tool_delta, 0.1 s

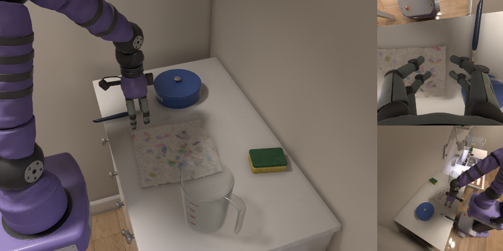R -148 710 817, 0 100 0, -26 0 97, 50, tips 18 -38 147, 18 28 147, -18 28 147, -18 -27 147. Camera 790, 0 68 74, 100 0 0

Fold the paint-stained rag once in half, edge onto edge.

R500496504500500500485t500512500i500494500m500494500r500506500
